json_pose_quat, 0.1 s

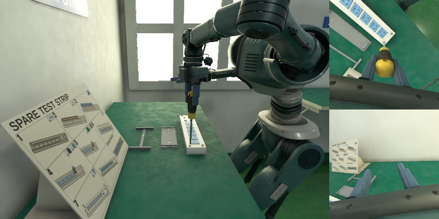R 397 -294 205, 90 44 -6, 44 -90 -2, 58. L 360 152 207, 0 1 -100, -48 88 1, 32. Base. Camera 453 887 402, 0 -96 -30, -100 0 0
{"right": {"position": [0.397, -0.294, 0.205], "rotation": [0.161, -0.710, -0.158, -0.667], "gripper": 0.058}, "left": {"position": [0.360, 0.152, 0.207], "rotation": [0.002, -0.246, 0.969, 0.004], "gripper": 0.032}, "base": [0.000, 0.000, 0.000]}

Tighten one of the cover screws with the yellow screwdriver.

{"left": {"position": [0.361, 0.151, 0.207], "rotation": [0.003, -0.473, 0.881, 0.002], "gripper": 0.000}}
